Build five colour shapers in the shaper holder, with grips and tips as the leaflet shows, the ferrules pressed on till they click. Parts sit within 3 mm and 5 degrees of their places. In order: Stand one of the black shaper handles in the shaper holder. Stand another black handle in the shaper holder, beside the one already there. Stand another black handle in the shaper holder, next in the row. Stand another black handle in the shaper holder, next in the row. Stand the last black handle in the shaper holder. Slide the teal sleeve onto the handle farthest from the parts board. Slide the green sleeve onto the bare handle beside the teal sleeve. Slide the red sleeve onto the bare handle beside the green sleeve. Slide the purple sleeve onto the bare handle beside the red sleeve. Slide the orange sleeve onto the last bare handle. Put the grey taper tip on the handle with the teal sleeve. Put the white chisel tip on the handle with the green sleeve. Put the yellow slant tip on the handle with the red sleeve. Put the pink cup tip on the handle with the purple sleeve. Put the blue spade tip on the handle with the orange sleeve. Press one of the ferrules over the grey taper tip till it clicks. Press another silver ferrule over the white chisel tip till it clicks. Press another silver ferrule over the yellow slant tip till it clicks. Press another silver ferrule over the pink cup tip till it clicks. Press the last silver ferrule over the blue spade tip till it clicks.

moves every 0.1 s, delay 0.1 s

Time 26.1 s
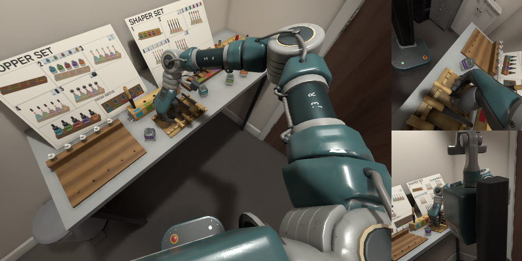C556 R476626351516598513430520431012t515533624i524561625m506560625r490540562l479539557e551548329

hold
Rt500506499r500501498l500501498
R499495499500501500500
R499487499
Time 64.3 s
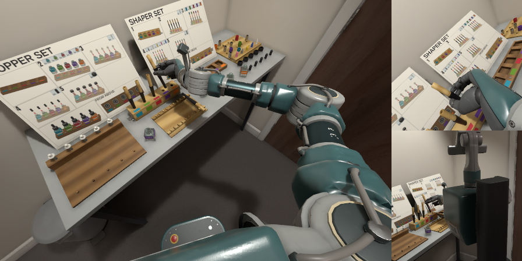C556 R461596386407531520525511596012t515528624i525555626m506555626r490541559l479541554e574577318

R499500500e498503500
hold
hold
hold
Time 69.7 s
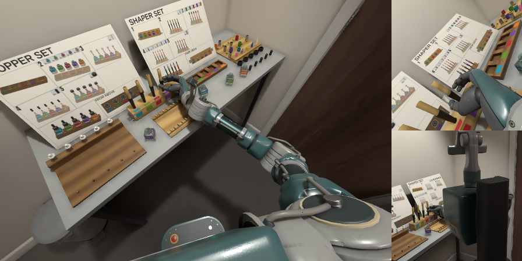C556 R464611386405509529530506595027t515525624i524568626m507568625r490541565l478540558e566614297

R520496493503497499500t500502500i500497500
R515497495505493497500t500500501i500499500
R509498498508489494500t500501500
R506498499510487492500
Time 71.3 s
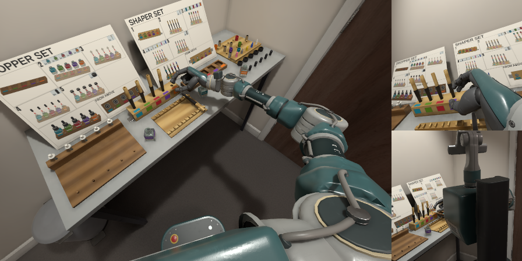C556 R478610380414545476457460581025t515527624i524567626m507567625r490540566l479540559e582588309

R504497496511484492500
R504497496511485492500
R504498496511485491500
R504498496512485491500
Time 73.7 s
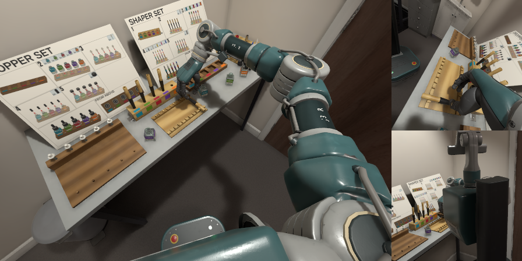C556 R494615372506600498417504445025t515527624i524567626m507567625r490540566l479540559e560561327

R504506494510486492500
R503505495509488493500
R501503496505492496500
R501502497502497498500
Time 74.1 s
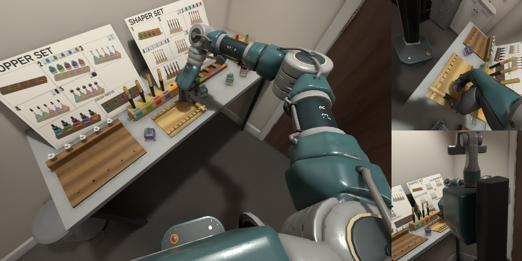C556 R496617371515598513430520432025t515527624i524567626m507567625r490540566l479540559e560559327

R500500499
hold
hold
hold
R501510500i500497500m500499500
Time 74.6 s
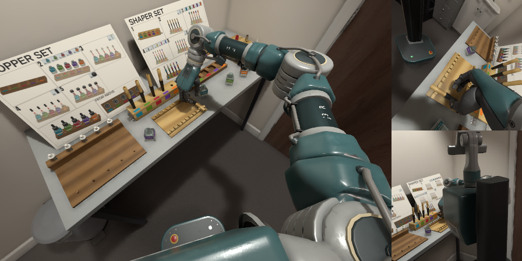C556 R496618371515598514431521431025t515527624i524567626m507567625r490540566l479540559e560559327

R503519501t500502500
R503522501500501500500t500506499i499496499m500497499r500500498l500500499
R501515500t500501500i500499499m500499500r500500501l500500501
R500508499t500503499i500498499m500498499r500500499l501500500
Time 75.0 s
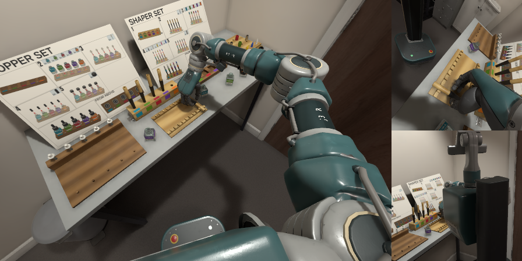C556 R497624372515598514430521432019t515530624i523563625m507565625r490540565l478539559e560562327

R500502499t500499501i500501501m500499501r500500501l501500501
Rt500502500i499500500m500499500
Rt500500501i500499501m500499501
Rt500504500i500495500m500495500
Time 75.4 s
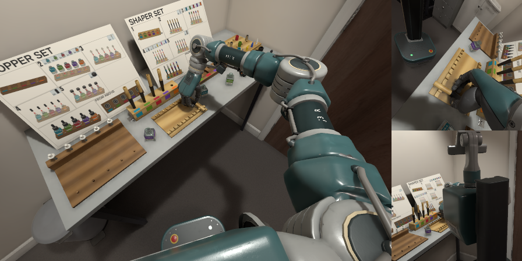C556 R497626372515598514430521432017t515531624i523563625m507564625r490540566l479539560e560563326

Rt500504500
Rt500505500i500494500m500494500
Rt500500499i500499500m500497500
Rt500505499i499497499m500498499r500500499l500500499
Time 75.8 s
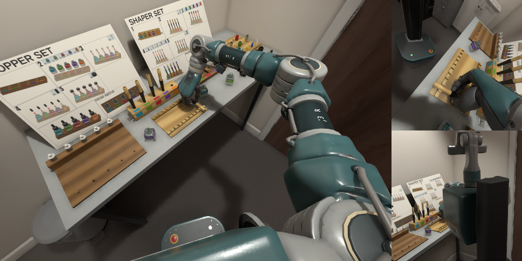C556 R497626372515598514430521432012t515532625i524559627m507559626r490540566l479539560e560563327

Rt500508498i499496498r500500497l500500497
Rm499498498
Rr500500497l500500497
Rt501507498i500495499m500497499r500500497
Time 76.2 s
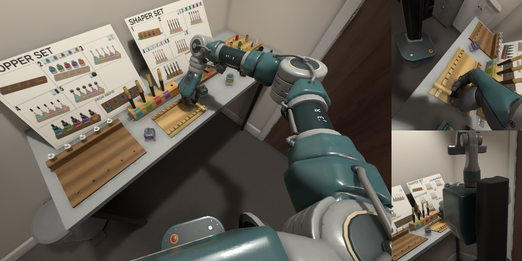C556 R497626372515598514430521432012t515533625i524559626m506559625r490540563l479540557e560563326

Rl500501498
hold
R499495499r500501498l500501498
R499487498500501500500
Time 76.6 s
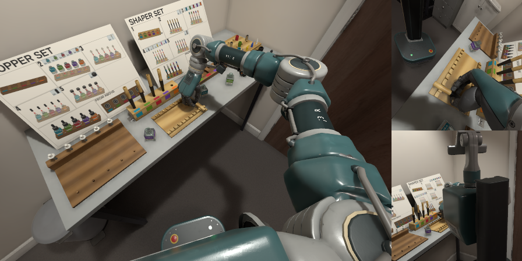C556 R497626372515598514430521432012t515533625i524559626m507559625r490540561l478540555e560563326

R499483499498504502500
R499486499494508504500
R499491500491512507500
R500493501490515508500
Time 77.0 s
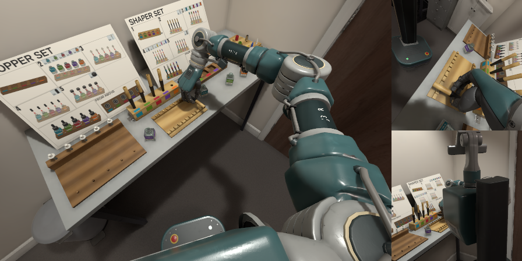C556 R497620372512599508424515436012t515532625i524559626m507559625r490541559l478541553e561561327

R500492501490516509500
R500492501491515510500
R499492501491515510500
R499493501490515510500
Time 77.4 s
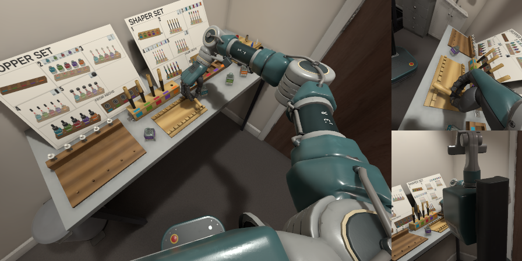C556 R496617372499600493412496453011t515532625i524559626m507559625r490541559l478541553e564564325

R498492501490514510500
R498494501490514511500
R499493502490515511500
R499494502490515511500
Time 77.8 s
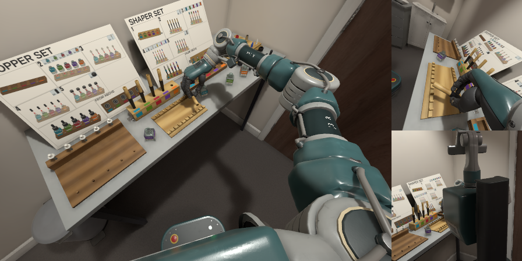C556 R495614372482596480406477474011t515532625i524559626m507559625r490541559l478541553e568567323

R498493502491514510500
R497494501491514510500
R497493502490515510500
R498494502490515510500
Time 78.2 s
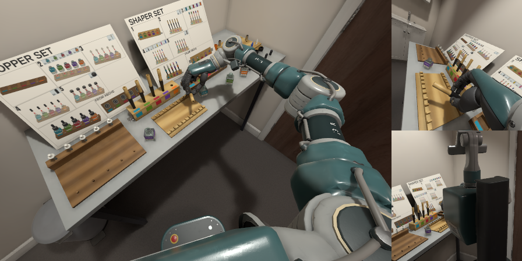C556 R494612373464589473408462497011t515532625i524559626m507559625r490541559l478541553e573571320

R497494502490515510500
R496494502490515510500
R496493502490515510500
R496494502490515510500
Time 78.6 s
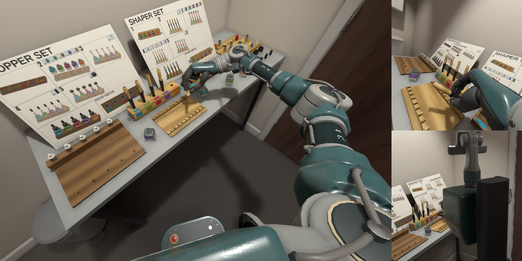C556 R492609375446579470416451523011t515532625i524559626m507559625r490541559l478541553e578575317

R496494502490515509500
R495494503489515509500
R494493503489515509500
R494494503489515508500
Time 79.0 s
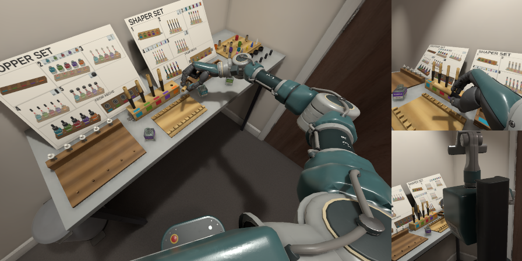C556 R490606377431567472430446547011t515532625i524559626m507559625r490541559l478541553e583579313

R494494503489515508500
R494493504489515507500
R493494504489515507500
R492493504488515507500t502507498i498495498
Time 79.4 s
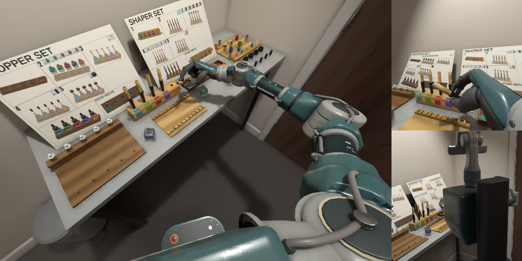C556 R487603379419555478447449568011t515532625i524559626m507559625r490541559l478541553e586581309

R492495504488515506500
R492493505488515506500
R491493505487515505500
R490493505487515505500
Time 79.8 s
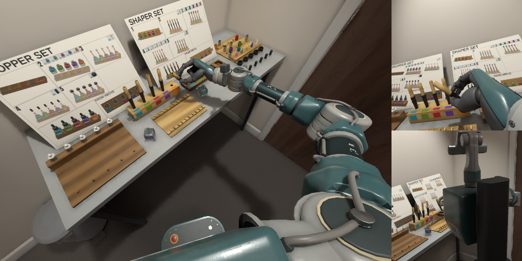C556 R484601382411544488468459585011t516532625i523559626m507559625r490541559l478541553e589582307

R490493506487515505500
R490494507487515504500
R489493508486515504500
R488494508486514504500e493483511
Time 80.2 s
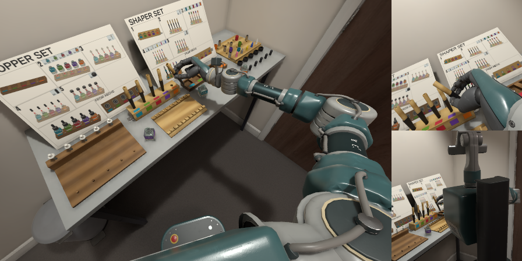C556 R480598385407537499489475596011t516532625i523559626m507559625r490541559l478541553e589577309

R487495509486514504500e490488511
R487496510486514503500e487491512
R486497511486514503500e485494512
R485498512486514503500e481497513
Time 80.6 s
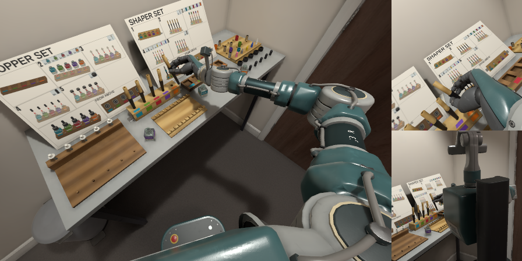C556 R475596390406533510509495599011t516532625i523559626m507559625r490541559l478541553e585572313

R485500512487513504500e480501512
R486501511490512504500e481507509
R491502508493509503500e485511505
R495501504e492508502
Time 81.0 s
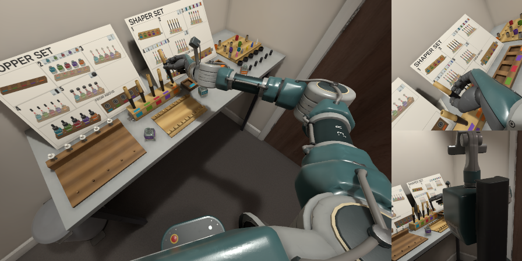C556 R470597395407530522526512596011t516532625i523559626m507559625r490541559l478541553e578572317

Re497502501
hold
hold
R499507500500501499500
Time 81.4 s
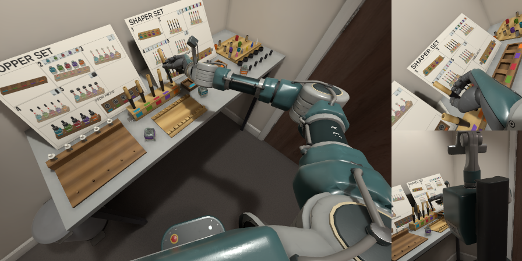C556 R469597396407530523528514595011t516532625i523559626m507559625r490541559l478541553e576574318

R498514502
R497513502
R496507502
R496502502
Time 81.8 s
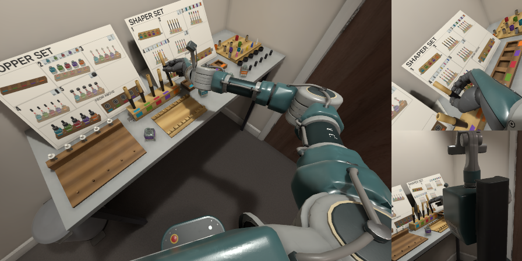C556 R469601397408531524529514595011t516532625i523559626m507559625r490541559l478541553e575577318

R496502502t500507498
R494502503
R493503504
R496503502
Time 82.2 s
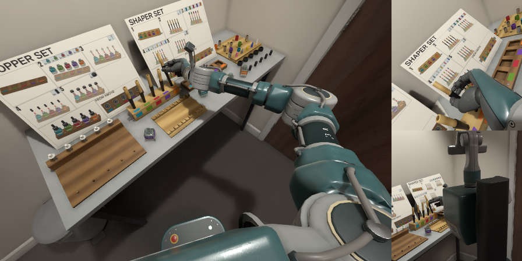C556 R467603399408531524529514595011t515532624i523559626m507558625r490541559l478541553e573578319

R500502499
R501501497
hold
hold
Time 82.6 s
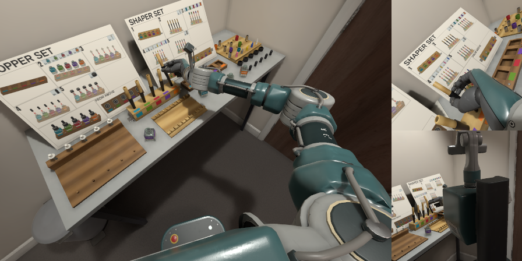C556 R467603399408531524529514595011t515532625i523559626m507558625r490541559l478541553e572578319

hold
R502499495502500503500
R506498492505500505500
R509499491507500507500e508533482
R509499492508500509500e504541477
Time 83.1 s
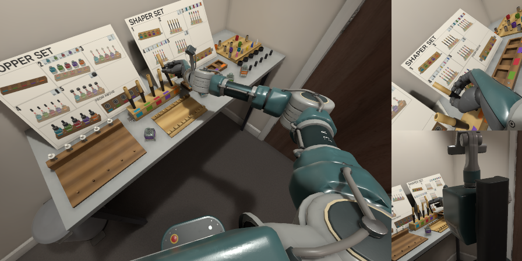C556 R468603398407527525529513595011t515532624i523559626m507558625r490541559l478541553e573582317

R508502491509500511500e498551471
R508504491510500512500e491556466
R507508492509500511500e485555465
R507511494508500509500e481546468
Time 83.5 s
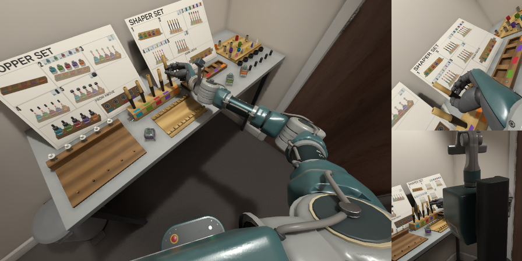C556 R471603395404511526527505596011t515532624i523558626m507559625r490541559l478541553e573600306

R504514496505501506500e482534475
R502516498e485522483
R500514499
R499511499500500499500
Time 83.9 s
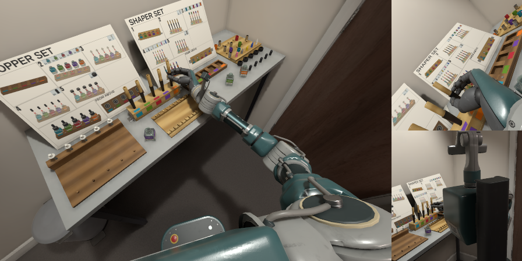C556 R473608394404501527527501596011t515532624i523558626m507559625r490541559l478541553e567614296

hold
R499502499i500496499
hold
hold
